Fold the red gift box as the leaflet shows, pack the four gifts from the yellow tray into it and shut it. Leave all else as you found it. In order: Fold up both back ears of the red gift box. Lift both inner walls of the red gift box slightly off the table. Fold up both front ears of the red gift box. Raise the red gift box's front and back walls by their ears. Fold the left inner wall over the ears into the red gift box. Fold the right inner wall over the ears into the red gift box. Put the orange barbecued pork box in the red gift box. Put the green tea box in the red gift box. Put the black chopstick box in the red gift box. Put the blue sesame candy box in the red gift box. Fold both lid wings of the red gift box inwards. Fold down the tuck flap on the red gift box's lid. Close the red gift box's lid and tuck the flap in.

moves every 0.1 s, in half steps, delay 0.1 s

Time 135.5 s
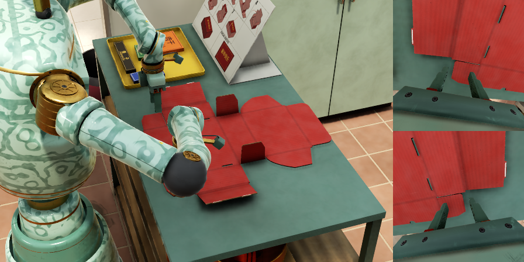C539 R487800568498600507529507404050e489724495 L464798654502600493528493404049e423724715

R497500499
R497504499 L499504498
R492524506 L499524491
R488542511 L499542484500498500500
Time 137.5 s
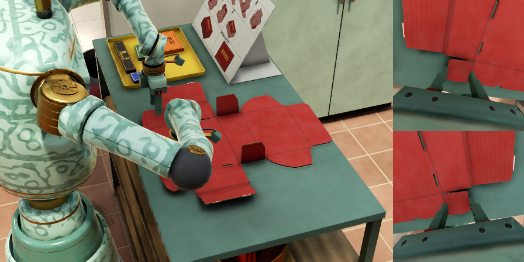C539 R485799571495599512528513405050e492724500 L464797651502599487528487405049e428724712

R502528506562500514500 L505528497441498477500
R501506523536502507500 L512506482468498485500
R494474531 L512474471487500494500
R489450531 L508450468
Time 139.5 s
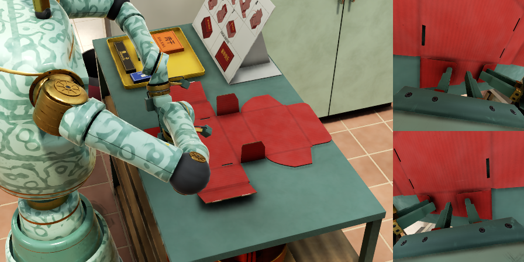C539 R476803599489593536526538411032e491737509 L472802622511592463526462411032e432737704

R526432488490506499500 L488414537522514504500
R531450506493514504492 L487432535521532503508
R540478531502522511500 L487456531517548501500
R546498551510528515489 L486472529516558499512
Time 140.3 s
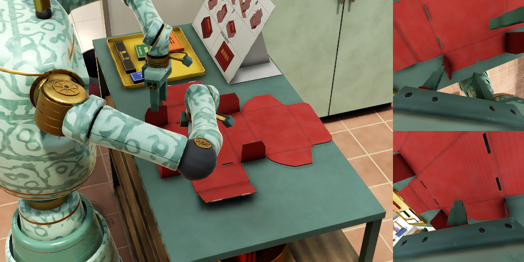C539 R492795611486589543496543410000e495732516 L467782635498599485468485406066e437718707

R520544566531506511500 L488504511503564501500
R516548564534502508500 L487508506499564503509
R510542544525502505500 L487510506499566503500
R502532518 L487510506499564503508
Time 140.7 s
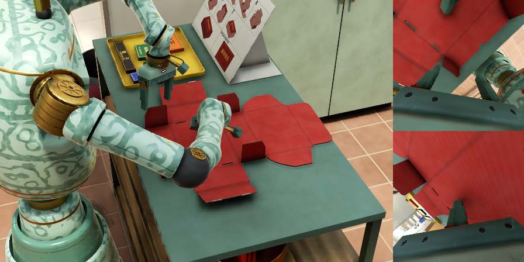C539 R496804625481577561487560421000e491744522 L465783637490599490429486431084e437719707

R498516504 L487510506498564501500
L487510506498562501508
L493508504500540500500
L498502501500516500500
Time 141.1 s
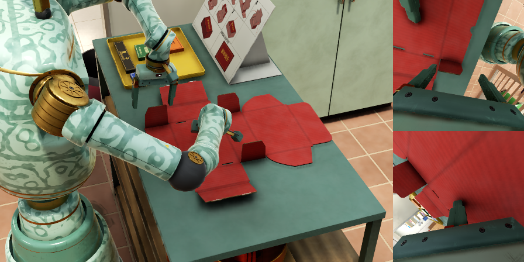C539 R496806626482575564487562423000e489748523 L462785638485599495406484470100e438722705

L500500500
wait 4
L501500502
hold
hold
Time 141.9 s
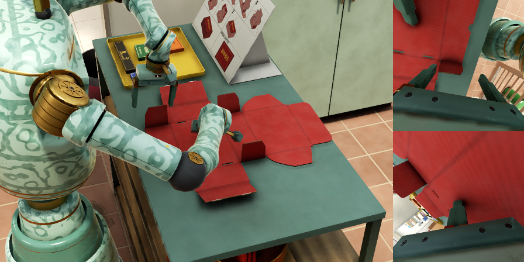C539 R496806626482575564487562423000e489748523 L462785639485599495405484472100e438722705

hold
L510518515502500496500
L519538526503502491500
L519548521504502488500
L517544511502500489500e487536499
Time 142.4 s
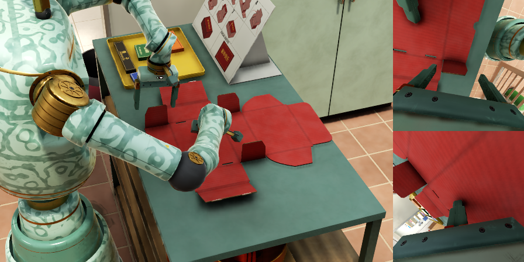C539 R496806626482575564487562423000e489748523 L464789641488599496405487473100e437724706

L515528504503500493500e494528494
L518510505e499510496
L523484506501500497500e504488499
L530466509501500494500
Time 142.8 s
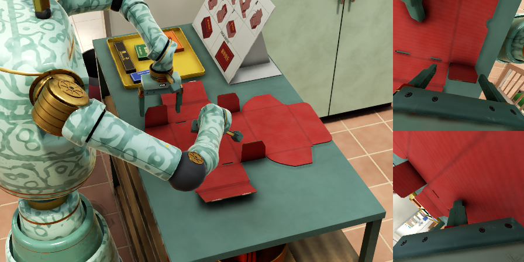C539 R496806626482575564487562423000e489747523 L468796643493600498404493473100e435730705

L543458514502500489500
L554462517503500486500
L561470519504500485500
L565480519506498484493
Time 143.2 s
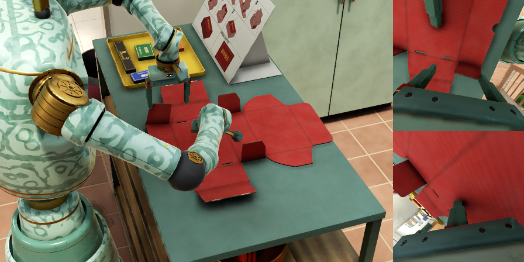C539 R497806626482575564487563423000e489747523 L475787645498600499404497473101e437724705

L564494520
R496512501 L559512521503500493485
L550528517501500497500
L539536512500500500490
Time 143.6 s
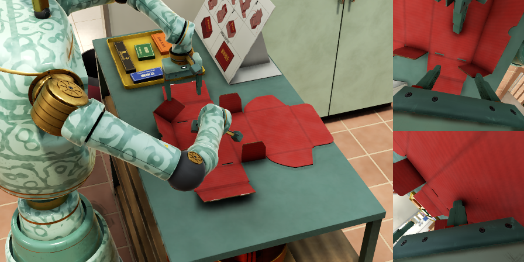C539 R497806626482575564487563423000e489747523 L487783648503600500404503473080e440722703

L520532508500500500500
L505518504
L494482502503500493500
L499450503503500491500
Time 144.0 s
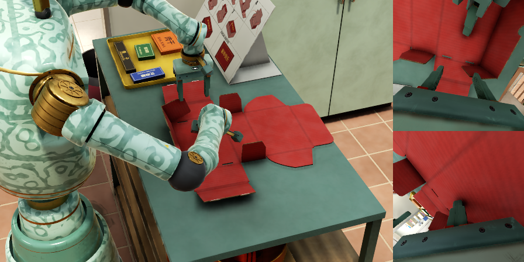C539 R497806626482575564487562423000e489747523 L493786650500600499404500473069e442724701

L537450512501500490500
L575476522497500495474
L597496527495500496500
L604502529495500496465
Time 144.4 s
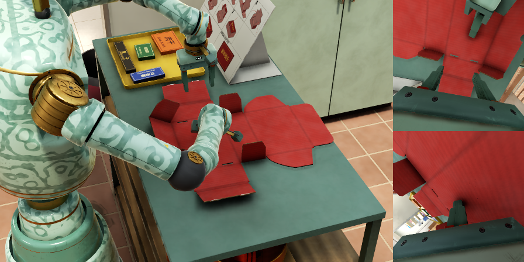C539 R497806626482575564487562423000e489747523 L500778652505600500404505473055e443720700

L604508529495500496500
L601514529496500498488
L597522527498500497500
L590526524498500497500
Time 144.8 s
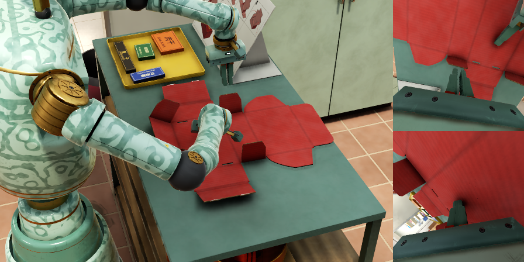C539 R497806626482575564487562423000e489747523 L521779658506600496404504473006e452722689

L562522517
L526510507
hold
L501500502501500497494
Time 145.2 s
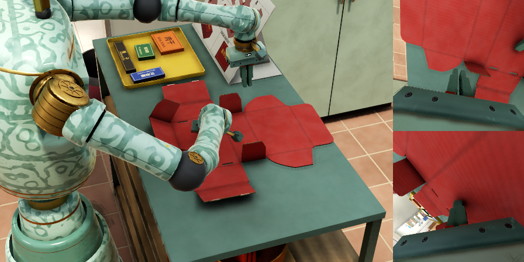C539 R497806626482575564487562423000e489747523 L533783661506600494404504473006e459723675

hold
hold
hold
L503526498500504500500
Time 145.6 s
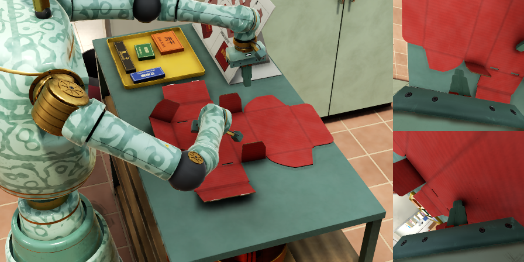C539 R497806626482575564487562423000e489747523 L534783661507600495404505473000e458723675

L504554495499508503500
L500562493
L492552496499502503500
L487530499
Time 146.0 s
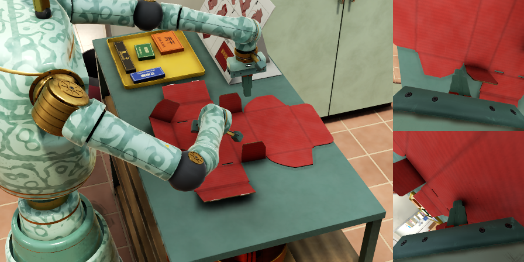C539 R497806626482575564487562423000e489747523 L534793660505600494403504476000e459727670

L483510497
L479486494501500497500
L474470493501500497500
L464462493499500491500
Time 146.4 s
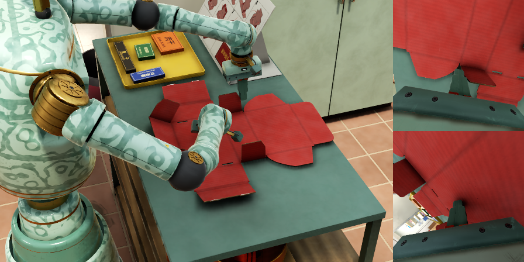C539 R497806626482575564487562423000e489747523 L530794659506600494403505476000e457729675

L455462487498500487500
L444466484496500483500e450492584
L437474482495502482500e446494577
L432486481494504477500
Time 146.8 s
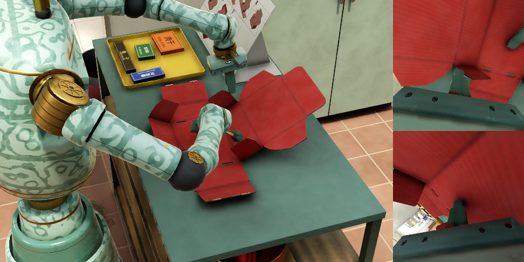C539 R496806626482575564487562423000e489747523 L521786657518598494404516476000e448728692

R501504497496500498500 L430496477496504472500
R498472489488500493500 L433508479498502472500
R496436476481496489500 L443516483501502476500
R489420462479472476500 L457522486501502483500
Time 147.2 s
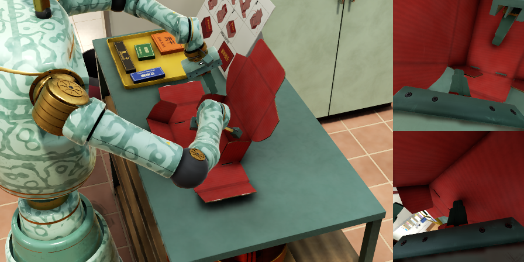C539 R496802625484579560489559420000e490745523 L507785654538592492410536477000e434730706

R480430448478444464516 L472526490501502490500
R478438442481426460500 L488522496
R479440440479422458519 L497516499
R477442441479420458500
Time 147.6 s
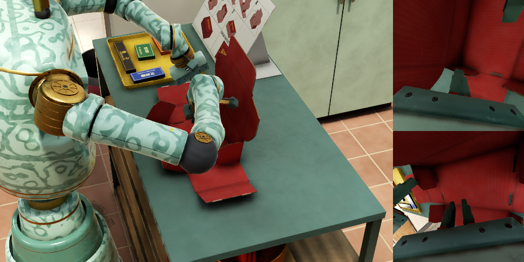C539 R492787614485590542536544418030e496731520 L502787652545589492412543478000e428733709

R477450441481420460515
R478470438481418467500
R477492436481416474514
R478516435479414483500
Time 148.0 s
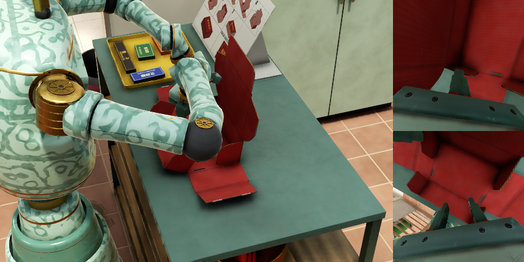C539 R488779602492597523584519450060e498720517 L502787652545589492412542478000e428733709

R479530432478412486514
R476534432478412488500
R478532435478418488514
R488522460486446493500
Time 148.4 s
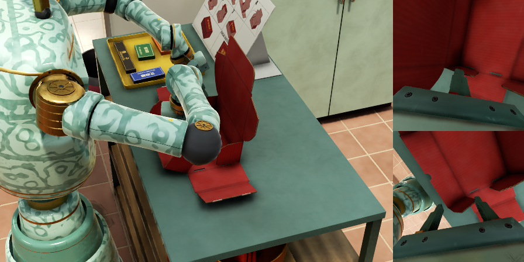C539 R483784588493600504599506508087e498720515 L502787652545589492412542478000e428733709

hold
R499502496
hold
R500500500 L504512502503500501500
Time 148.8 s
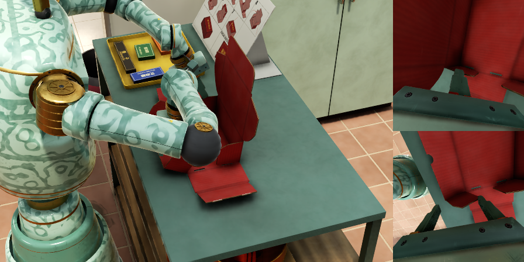C539 R481786584495600499597505524088e497721514 L502787652545589492412542478000e428733709

hold
hold
R515518497502494489500
R528532496506488479500
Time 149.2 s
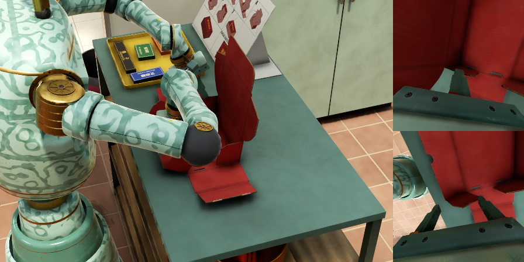C539 R482787584496600499597504524088e497721514 L502787652545589493412543478000e428733709

R531518499503490483500
R531494506
R538482513
R543484514
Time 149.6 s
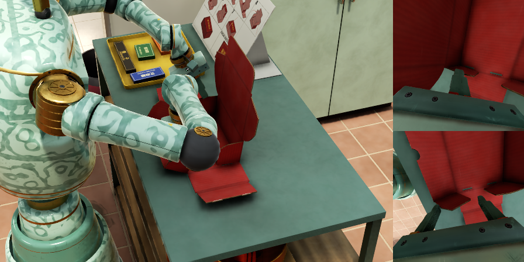C539 R488789584505600501595495530089e497723513 L502787652545589493412543478000e428733709

R549488516
R550492514
R548500514 L504512502
R543506514502500499496
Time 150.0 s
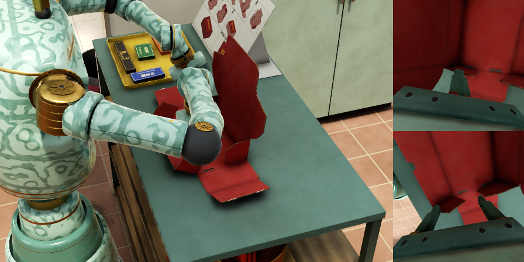C539 R498787587505600501595495530088e498721515 L502787652545589493412542478000e428733709

R535508513500500500500
R528510510499500503492
R519512507499500503500
R512512504501500504488
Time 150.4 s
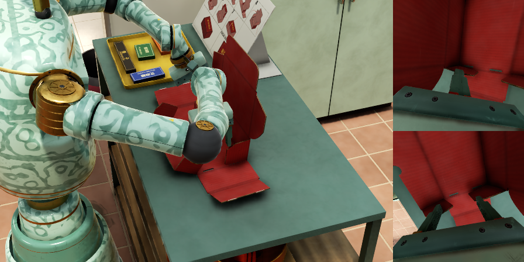C539 R505789590503600501595496529080e498722518 L502787652545589493412542478000e428733709

R506512501499500506500
R501512502498500504489
R498512504
R497508507498500501497 L501504504498496501500
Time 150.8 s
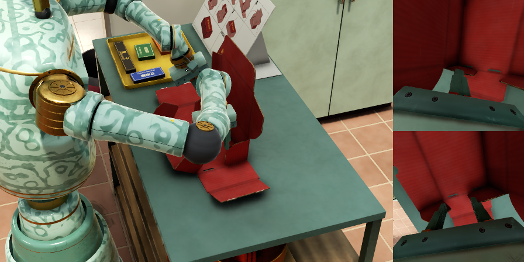C539 R506791590501600500595499530057e498724519 L502787652545589493412542479000e428733709

L482480512489482505500
R499502503 L461460524477466513500
L460468544469448518500
L470490563465434523500
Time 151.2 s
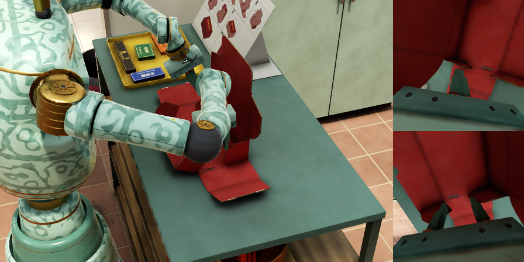C539 R506791591501600500596500529054e498724520 L496782655541591490415534459000e425731712

R500504500501500502500 L478504572465428526500
L478506572465428526500
L476508572465428526500
L477512573466428528500
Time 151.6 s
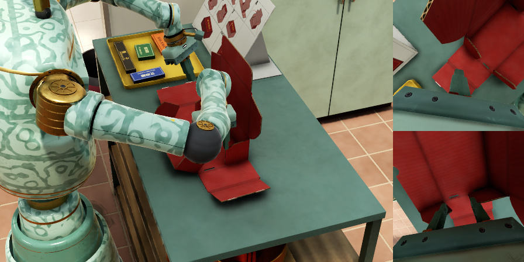C539 R506792591500600500596500529054e498724520 L491783670531594484446504416000e415728718

L482524574467430529500
L488538575469432530500
L487550578472432533500
L488552573475438531500
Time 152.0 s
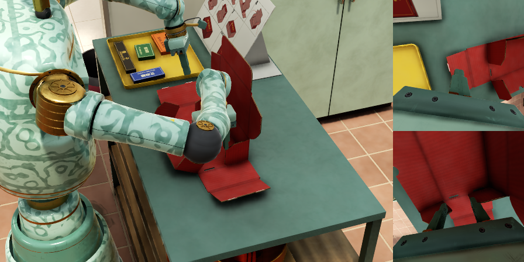C539 R506792591500600500596500529054e498724520 L487789686521595475497475403000e408726721

L494534545484460520500
L498512516
R499502498
hold
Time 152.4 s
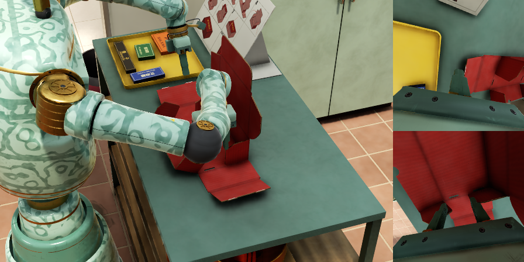C539 R506792591500600500596500529054e498724520 L486795694516594470523467408000e407728721

L500500500
hold
L492486481508514497500
L477462448517540493500
L467446421526558492510
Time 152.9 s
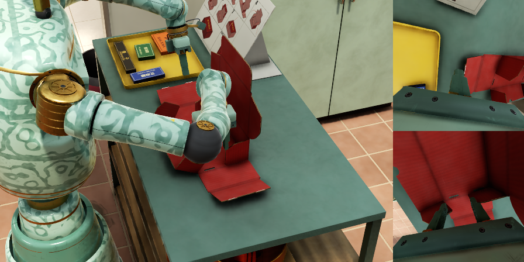C539 R506792591500600500596500529054e498724520 L485794693516595472519469407000e407727721

L464444413529566493500
L468452408527570494512e537480494
L471464402524578496500
L473476395523584499507
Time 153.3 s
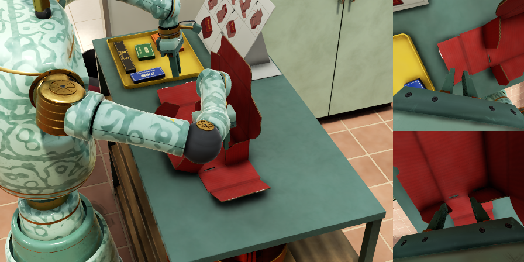C539 R506792591500600500596500529054e498724520 L479783675512598484474488404018e410723721

L477484393522588500500
L478488392522590500505
L480488391520590501500
L484490415516570502506
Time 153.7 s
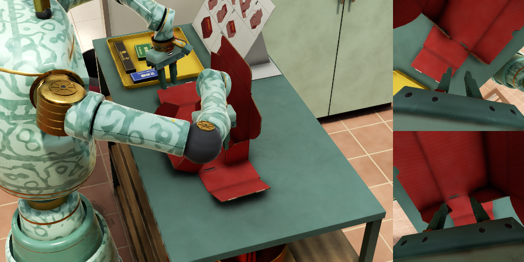C539 R506792591500600500596500529054e498724520 L474779653506600496422502438030e427723713

L491496458508534502500
hold
L499500503500500500500
hold
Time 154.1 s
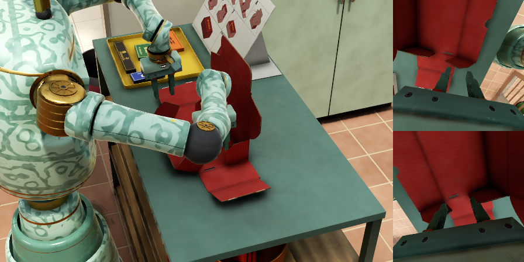C539 R506792591500600500596500530054e498724520 L471778642505600502406505466036e438722706

hold
L511516502
L521530503
L518530502
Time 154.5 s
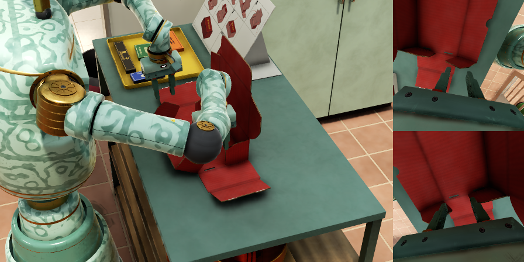C539 R506792591500600500596500530054e498724520 L472779642505600502406505466036e437723706

L510520501
L512508504
L523504509
L533506514
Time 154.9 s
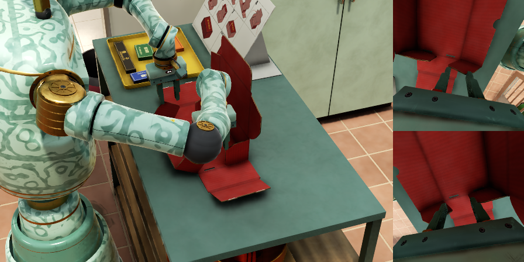C539 R506792591500600500596500529054e498724520 L476783643505600502406505466037e438726704

L542508516
L544512516
L544516516
L540520514501498497500
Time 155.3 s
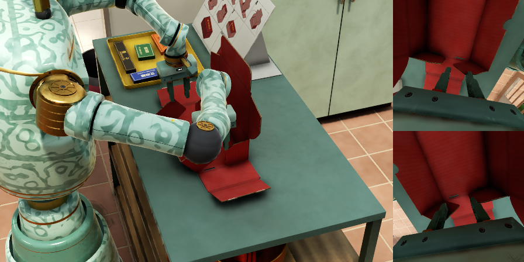C539 R506792591500600500596500529054e498724520 L484784646504600502406504466036e439726703

L538520513501498494500
L537520512503500493500
L534520508
L522518504
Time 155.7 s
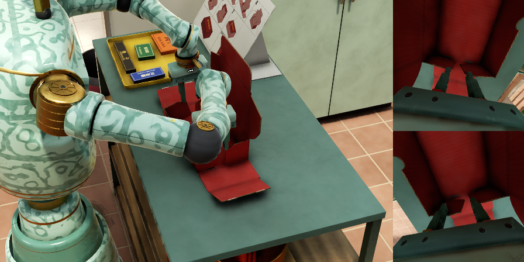C539 R506792591500600500596500529054e498724520 L492787648506600502406506465036e441728701

L510514501
L503510498
hold
hold
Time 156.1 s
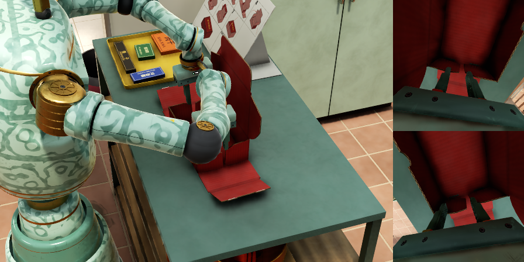C539 R506792591500600500596500530055e498724520 L495788649507600503406508466036e442730699

hold
hold
R502470492501502502500
R508442480502510503494
R525452455506536506500
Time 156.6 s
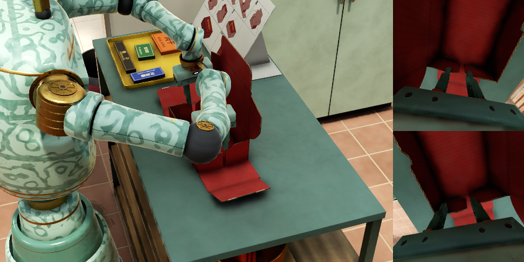C539 R506790591500600500596500529054e498723519 L495788648507600503406508466036e442730699

R538484431509562511488
R545500417513576513500
R547504416514578514490
R549510422513580516500
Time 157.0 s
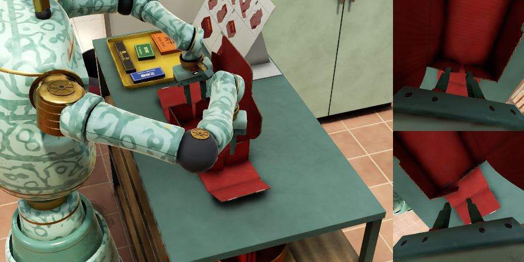C539 R513784578496600508599505491038e495719505 L495788648508600503406508466036e442730699

R553520428513578516490
R559532437513578516500
R565540442516578516492
R567546448516578516500
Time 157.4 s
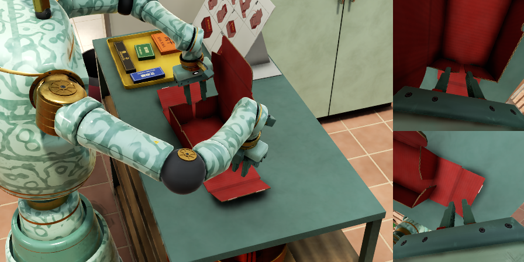C539 R523788562493598521577519439018e488721492 L495788648508600503406508466036e442730699

R563544453516572516491
R540528471508546509500
R515510490
hold
